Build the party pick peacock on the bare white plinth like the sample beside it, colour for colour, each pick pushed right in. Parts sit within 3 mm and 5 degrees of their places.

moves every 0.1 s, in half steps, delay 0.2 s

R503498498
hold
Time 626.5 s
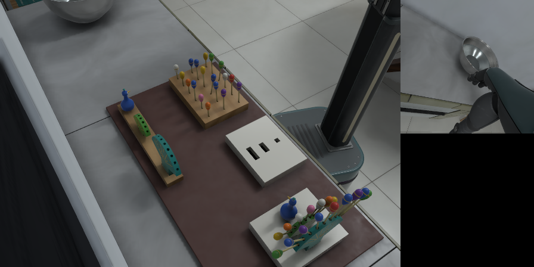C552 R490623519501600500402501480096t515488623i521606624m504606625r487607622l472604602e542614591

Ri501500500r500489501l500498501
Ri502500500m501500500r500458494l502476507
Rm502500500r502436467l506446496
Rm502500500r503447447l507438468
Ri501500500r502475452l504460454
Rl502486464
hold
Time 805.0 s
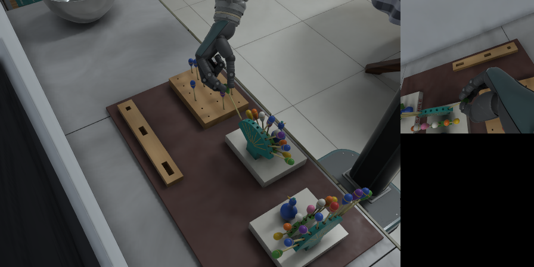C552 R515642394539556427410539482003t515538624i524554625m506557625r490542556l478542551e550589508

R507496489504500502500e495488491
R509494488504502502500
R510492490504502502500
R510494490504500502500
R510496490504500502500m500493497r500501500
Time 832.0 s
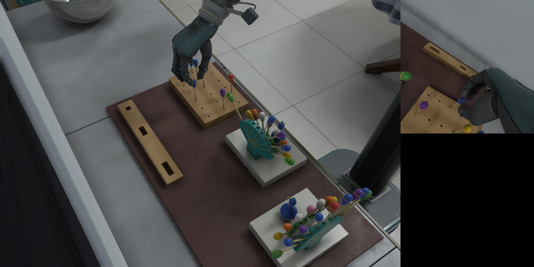C552 R498652410504599489414497449016t515531624i524561625m506562625r490540566l479539559e547585503

Rt500505500i500495500m500496500
Rt500501500i500499500m501500500
Rt501507498i499498499m500498499
Rt502513495i498496498m500495497r500500497l500500498
R502498499t502517493i498493497m499492496l501500497
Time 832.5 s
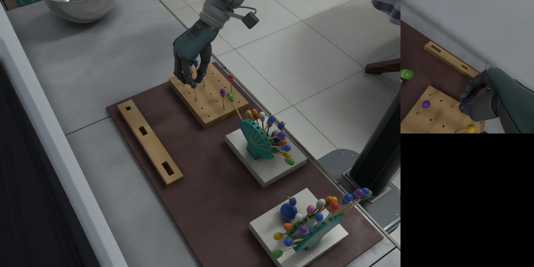C552 R498654410503599489414497449006t515536625i525556626m506558626r490540566l479539559e547585502

R502490499i498492497e501490497
R503482501i498490496m500491496r500500497l501501497
R503470501t501514495m500492497
R502464499497500499500r500500497l500500498
R503460485492502493500i498491497r500500497l500500498
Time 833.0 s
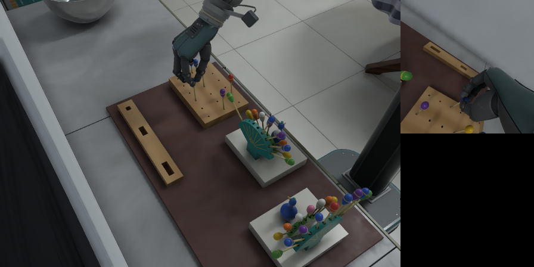C552 R498652410503599489414497449003t515540624i524557625m506557624r491540563l479539556e547584502

R506460467484506488500
R508464454478508485500t501515494r499501497l500501498
R512474449473508481500
R519478452473508481500
R528480461474508483500r500501499l500501499
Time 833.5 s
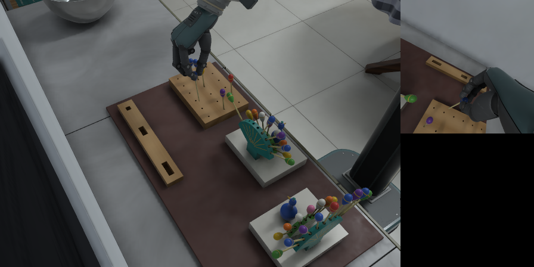C552 R499643404510597478412499453003t515539624i524556625m506557625r490540558l479540553e547582501

R539478471474508483500e505502509
R545480479474508483500
R543484487477508483500r500501499
R535490494480506486500
R530492497481506488500
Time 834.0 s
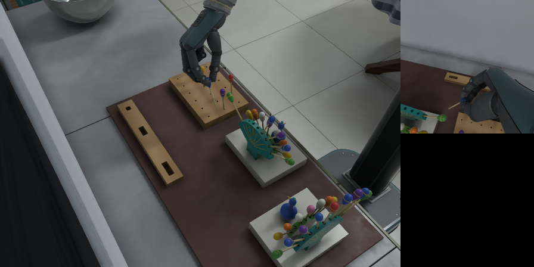C552 R507636394524586454409504459003t515539624i524556625m506557625r490541557l478542551e547583502

R532494496482504489500
R534496492489502493500
R532498488495502496500
R522500490
hold
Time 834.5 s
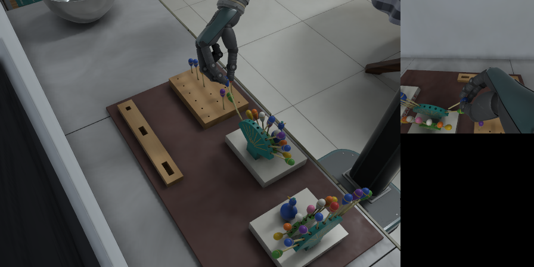C552 R515634392530574440407508463003t515539624i524556625m506557625r490542556l478542551e550586507

hold
hold
R506502494497502502500
R508504491496504505500
R507504492
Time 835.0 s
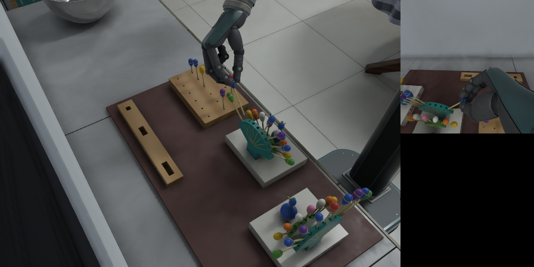C552 R518634391530574440407508464003t515539624i524556625m506557625r490542556l478542551e550586507

R506502494t500514495r500501499
R504502495
R504502495
R508500493
R508498491501500502500t502516494i498492497
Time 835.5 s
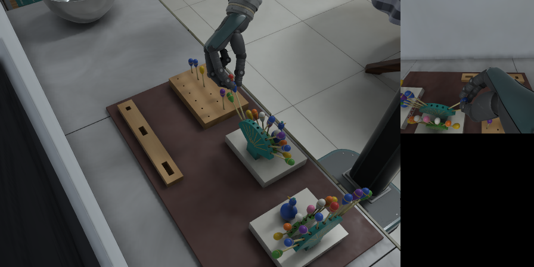C552 R519635389528573438407506465003t515539624i524556625m506557625r490543556l478542551e549587506

R509498488504500502500
R511496487505500504500
R512498489504500502500
R510500490504500502500
R509500488
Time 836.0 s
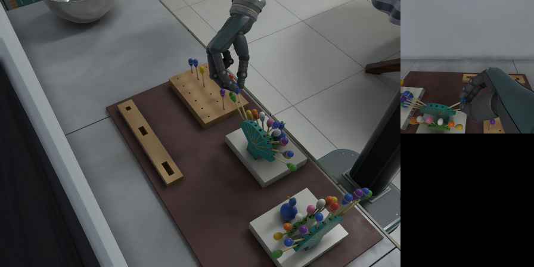C552 R520635387526575440406505465002t515539624i524556625m506557625r490543556l478542551e548586504

R509500488503500501500e495492491
R508502491503500501500e497490495
R508506493503500501500
hold
hold
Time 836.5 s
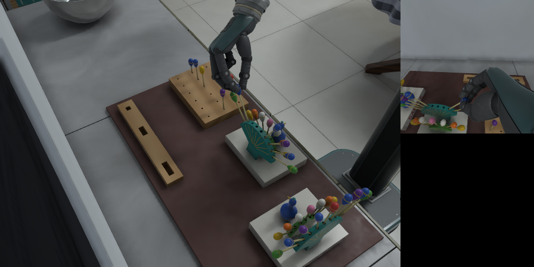C552 R521634385525577441406504466002t515539624i524556625m506557625r490543556l478542551e547584502

hold
R507504496
R509504495503500501500
hold
R509506495
hold
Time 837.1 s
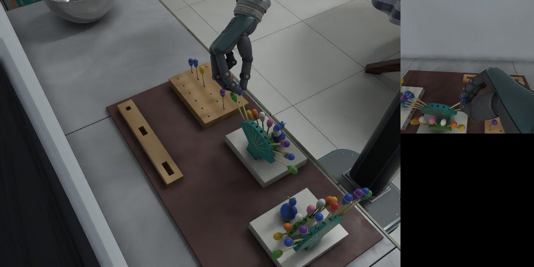C552 R521634385525578442406504466002t515539624i524556625m506557625r490543556l478542551e547584502

hold
R506506494
R506506494
hold
hold
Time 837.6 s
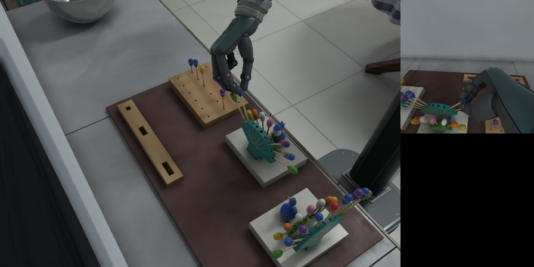C552 R521634385525578442406504466002t515539624i524556625m506557625r490543556l478542551e547584501

R505506497
R505506497
R505506497
R505506497
hold
hold
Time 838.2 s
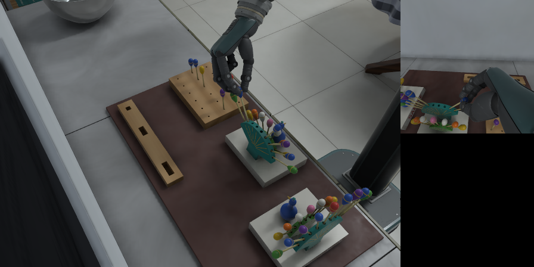C552 R521635384525578442406504466002t515539624i524556625m506557625r490543556l478542551e546584501

R505504497
hold
hold
R505504497
R507506496499500498500
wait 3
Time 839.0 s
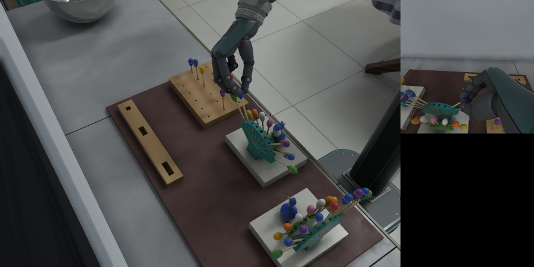C552 R522635384525577442406505466002t515539624i524556625m506557625r490543556l478542551e546584501

R504504495
hold
R505504497
R505504497
R505504497
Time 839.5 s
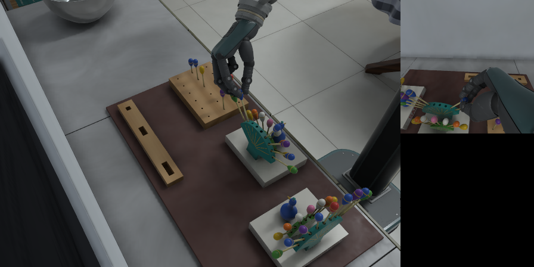C552 R522636384525577442406505466002t515539624i524556625m506557625r490543556l478542551e546585500

R505504497
R505504497
R505504497
hold
R504504495
hold
R505504497
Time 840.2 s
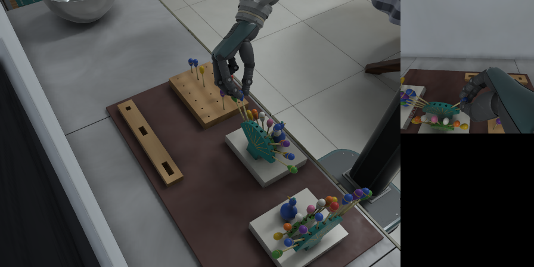C552 R522636384525577442406505466002t515539624i524556625m506557625r490543556l478542551e546585500

R505504497
R507504496
hold
hold
R506506494
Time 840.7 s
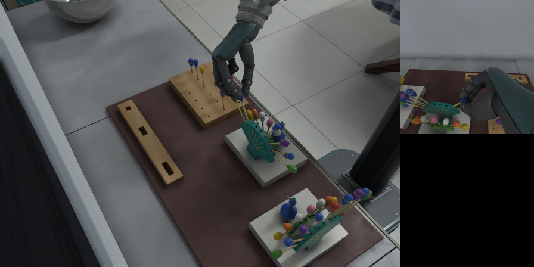C552 R522637383525577442406505466002t515539624i524556625m506557625r490543556l478542551e546585500

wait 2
R506508499
R505508501t501512496i498494498m500495498
R505504501t500504499i499498499m500498499
R503500501t500499500i500501500m500501500
Rt500499500i500501500m500501500
